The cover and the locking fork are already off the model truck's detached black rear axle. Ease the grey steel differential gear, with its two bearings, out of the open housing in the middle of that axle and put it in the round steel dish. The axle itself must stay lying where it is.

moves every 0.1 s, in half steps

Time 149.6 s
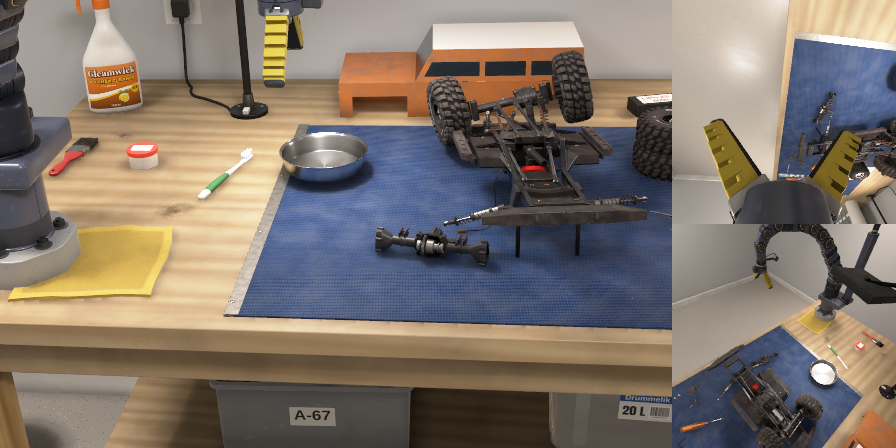C528 R480591517500600501513499599088e438530538

hold
R505510505500494500500
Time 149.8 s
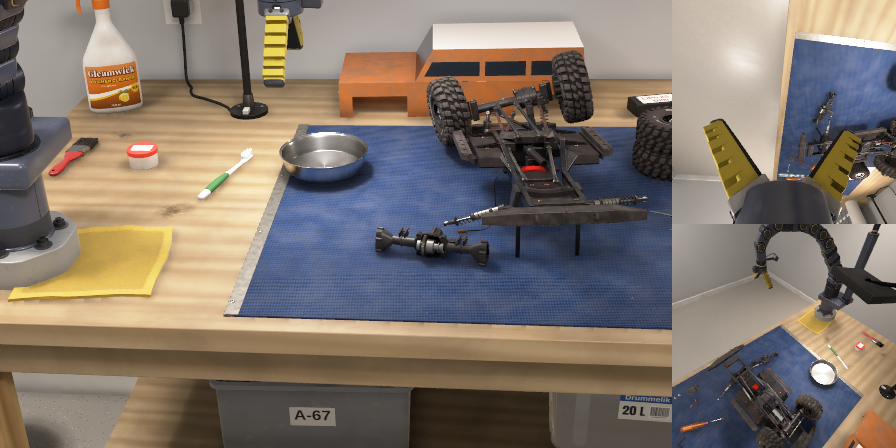C528 R480591517500600501513499599088e438530538

R516526513500484500500
R524544521500476500500
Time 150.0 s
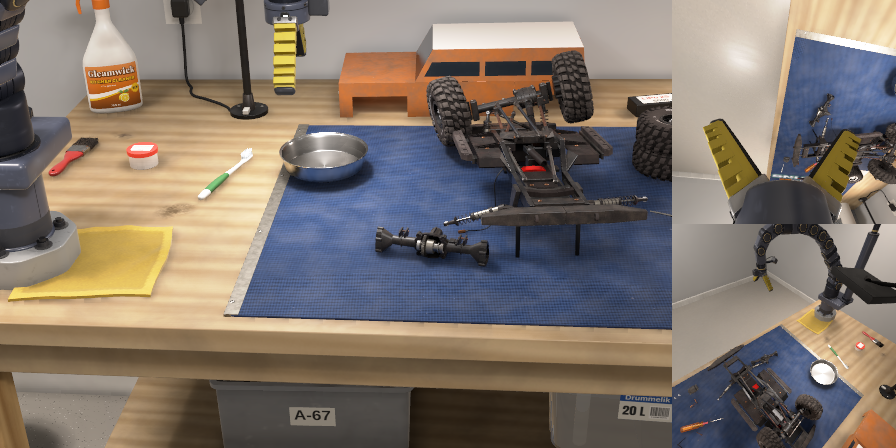C528 R482595519500600501505499600088e440532539

R530556528500468500500
R535560530500464500500
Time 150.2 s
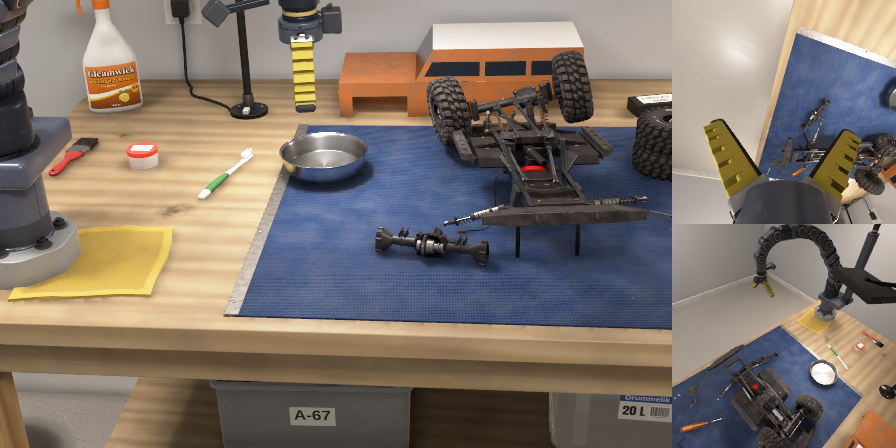C528 R486602522500600501492499600088e443535540

R536562528500464500500
R536564530498462500500
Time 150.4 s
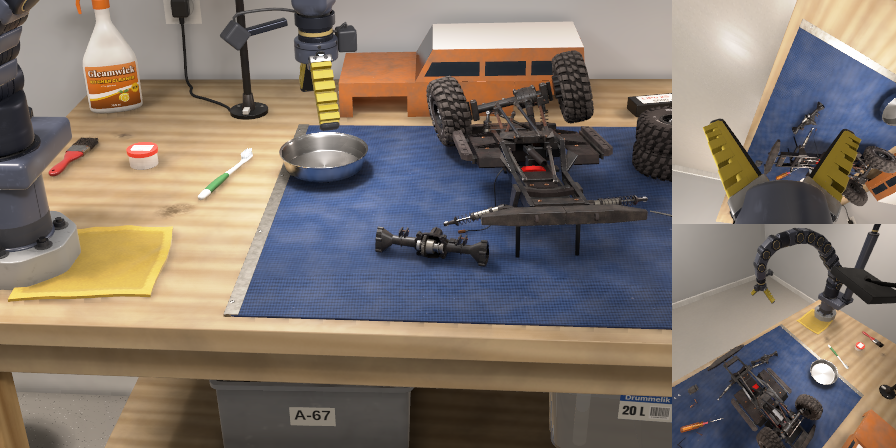C528 R490609525499600501478499598088e447539541

R536564530498462499500
R535562530500464498500
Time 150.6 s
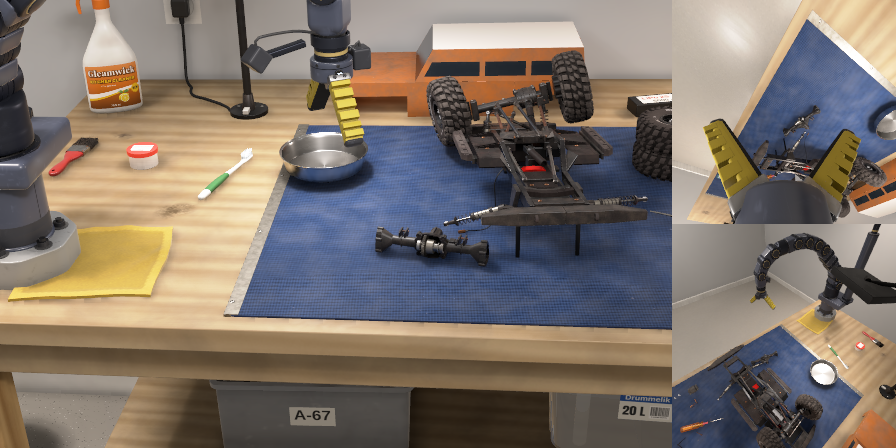C528 R494616529500600500464500593088e452544543

R535562530500464500460
R535564530500464500460
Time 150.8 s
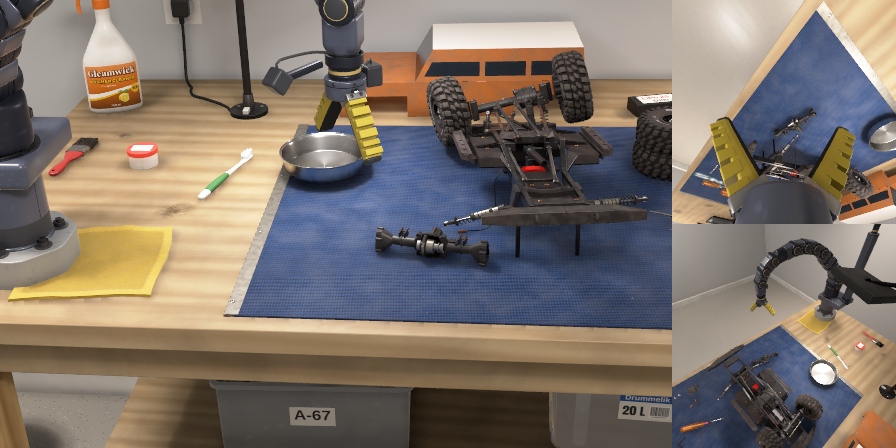C528 R498623532500600500452500588074e456549545

R535564530500462500462
R537564532500462500500
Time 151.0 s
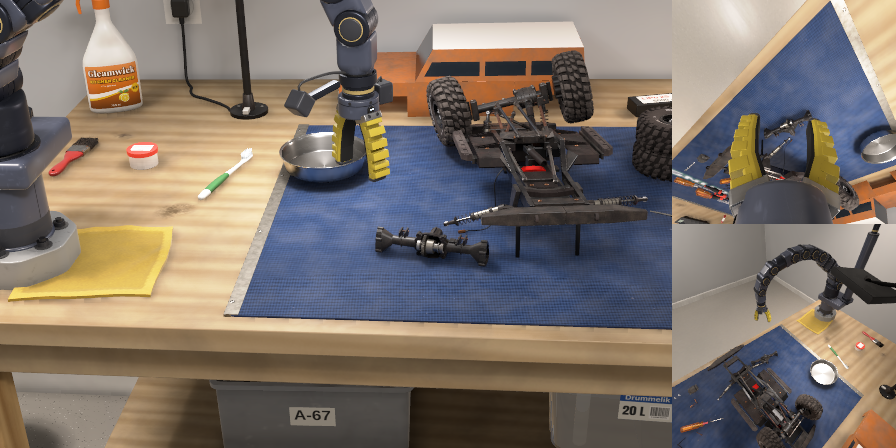C528 R501630535499600500439500579048e460554547

R537562532500464500500
R535564530500464500500
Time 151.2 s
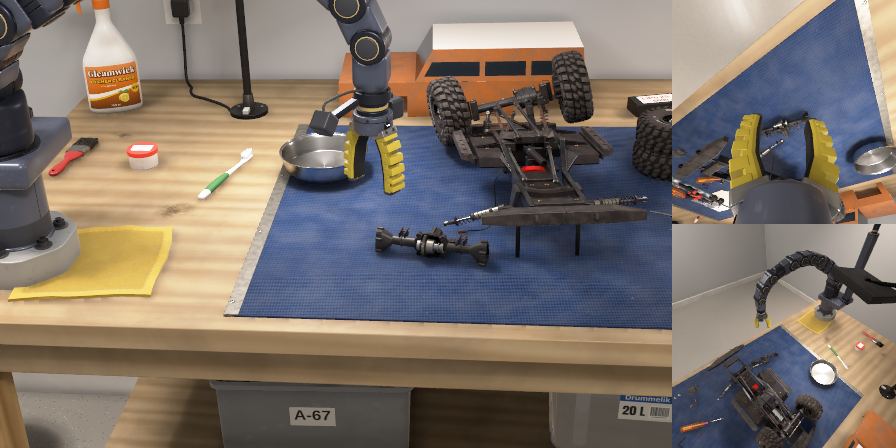C528 R505637539499600500429499570047e464561549

R537562532501464498500
R539562533502464500500
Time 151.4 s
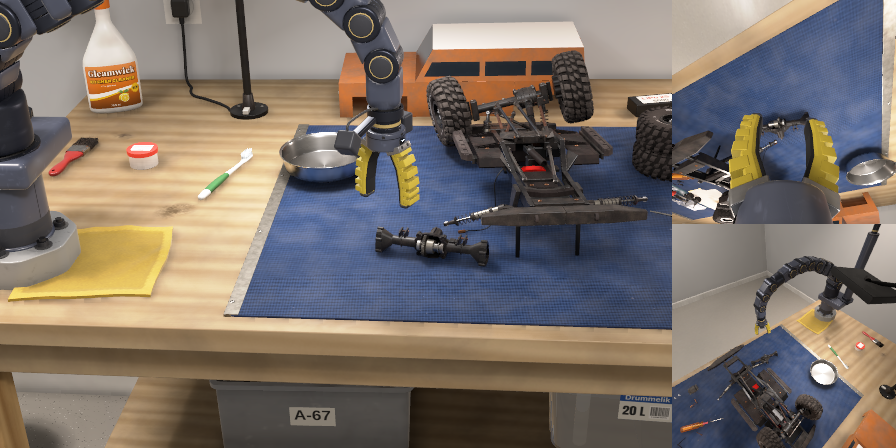C528 R510644542500600500420500560047e468567551

R537560534500464500500
R543560539500466498500
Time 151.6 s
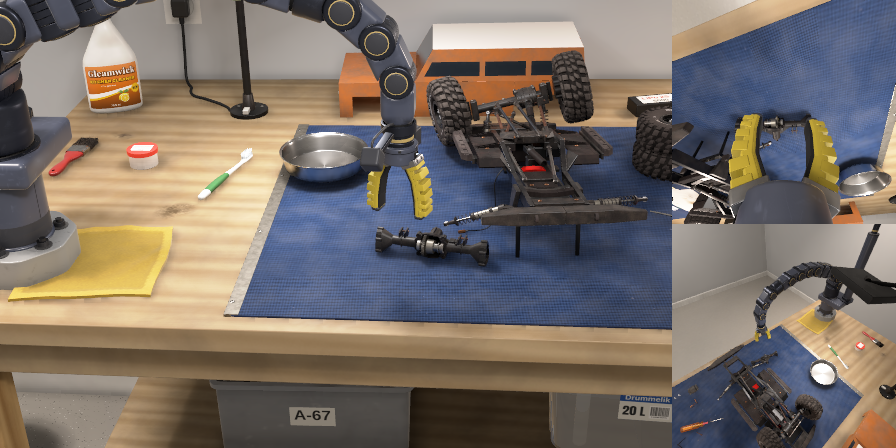C528 R514651546500600500412500548047e472575553

R548560544500470500500
R545552540500476500500
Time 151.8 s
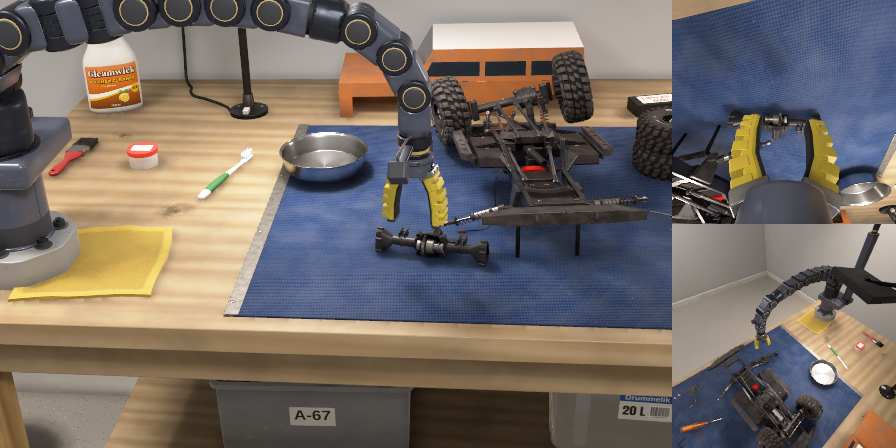C528 R519658551499600500407499538047e476584555

R533536531502484500500
R521520517502490500500
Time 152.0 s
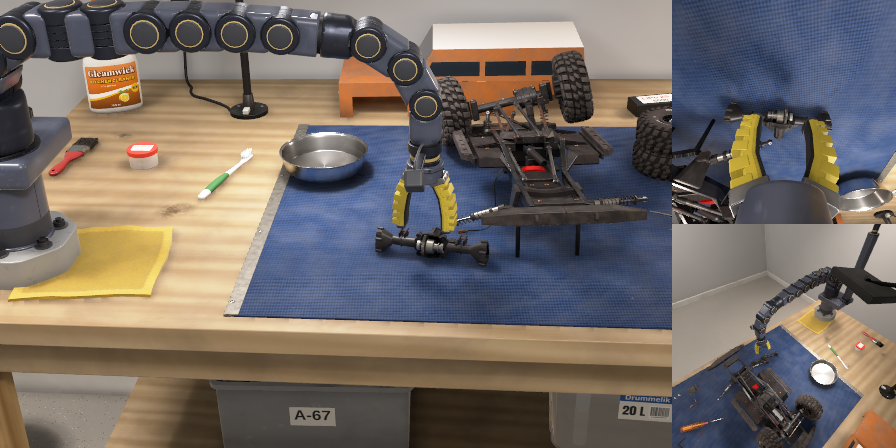C528 R523661554499600500406499533047e478592557

R510506506500496498500
hold
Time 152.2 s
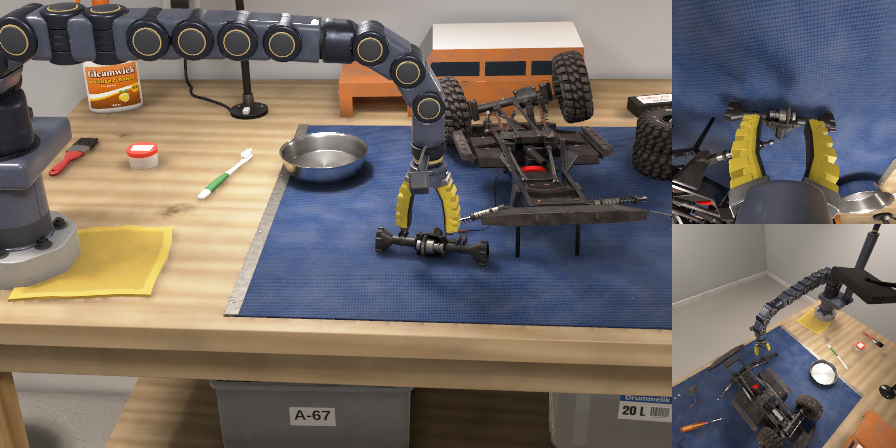C528 R523661554500600500405500532047e478595558

R500498500
hold
hold
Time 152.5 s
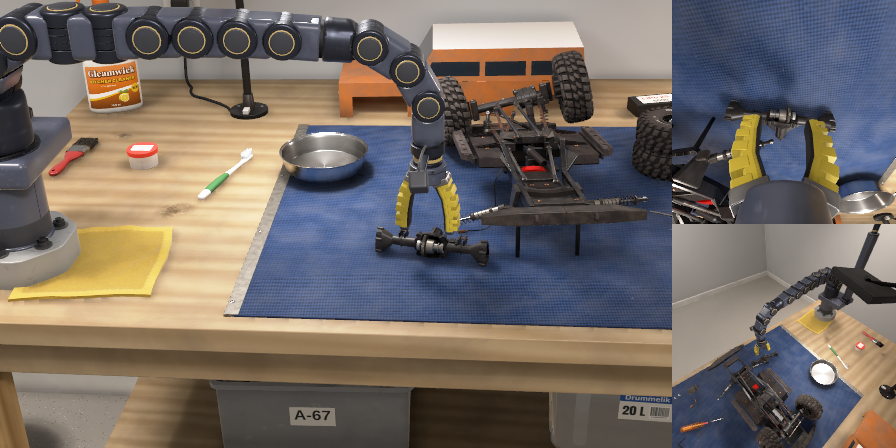C528 R523661554500600500405500532047e478594558

hold
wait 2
R504510499500504500466
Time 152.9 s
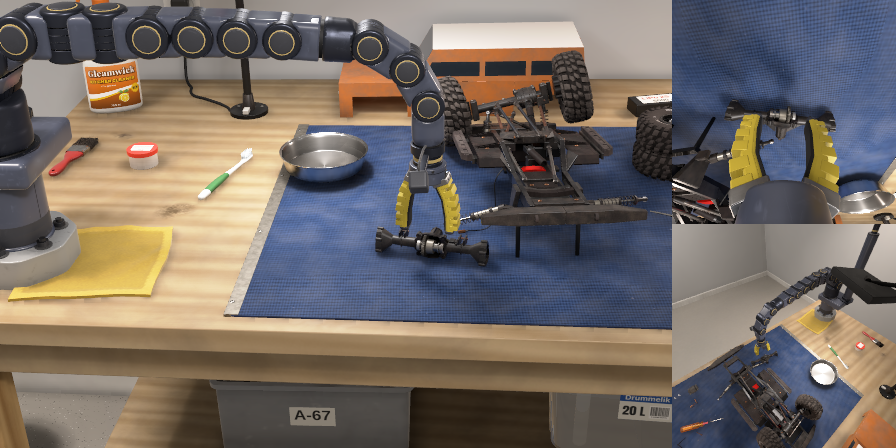C528 R524661554500600500405500533047e478594558

R508522498500506500500
R508526500500504500500
